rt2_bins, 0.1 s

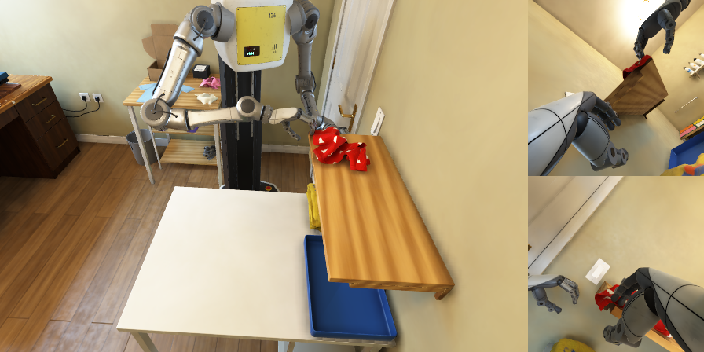R 511 1 1135, 36 54 -76, 43 63 65, 45, tips 14 20 134, 24 81 136, 7 81 135, -11 82 131. L 526 196 1007, 89 -23 -40, -39 11 -92, 42, tips 14 -22 134, 25 -80 135, 7 -80 136, -11 -81 131. Base. Camera 1244 -554 1697, -67 35 -65, 44 90 4

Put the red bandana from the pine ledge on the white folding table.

0 128 129 129 130 127 128 149 128 128 128 128 128 128 128 128 128 128 128 128 128 128 128 128 128 128 151 128 128 128 128 128 128 128 128 128 128 128 128 128 128 128
